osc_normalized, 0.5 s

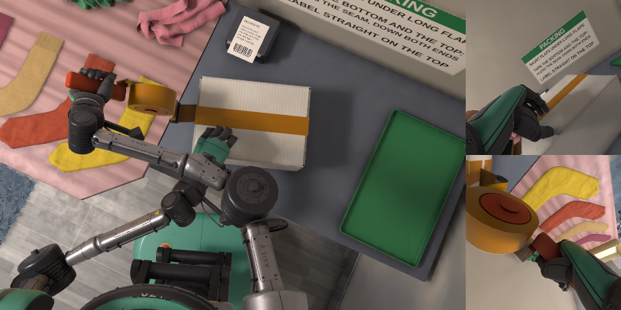R 559 182 289, 98 -6 -16, -13 41 -90, 0, tips 37 73 98, 16 37 86, 6 30 77, -8 25 74, -19 25 79. L 417 -101 168, 43 -23 -87, -81 32 -49, 28, tips 12 -17 126, 21 -60 125, 4 -60 125, -13 -61 122, -27 -63 109. Base. Camera 269 -131 1199, 12 2 -99, 8 -100 -1

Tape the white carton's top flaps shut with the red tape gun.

[0.030, -0.167, 0.429, 0.192, -0.005, -0.003, 1.00, 0.000, 0.000, 0.000, 0.000, 0.000, 0.000, 0.000, 0.000, 0.000, 0.000, 0.000, 0.000, 0.000, 0.000, 0.000, 0.000, 0.000, 0.000, 0.000, 0.000, 0.000, 0.74, 0.019, -0.109, -0.013, 0.000, 0.000, 0.000, 0.000, 0.000, 0.000, 0.000, 0.000, 0.000, 0.000, 0.000, 0.000, 0.000, 0.000, 0.000]
